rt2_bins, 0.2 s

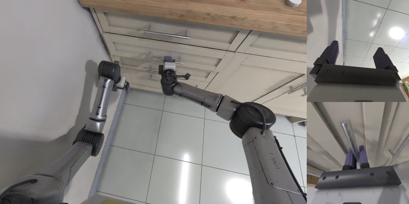R 685 26 651, 96 17 -21, -21 0 -98, 12. L 521 266 552, 0 0 -100, 0 -100 0, 94. Base. Camera 220 11 1214, 36 7 -93, 19 -98 0

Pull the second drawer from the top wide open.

0 128 128 128 128 128 128 254 128 128 128 128 128 128 0 96 128 128
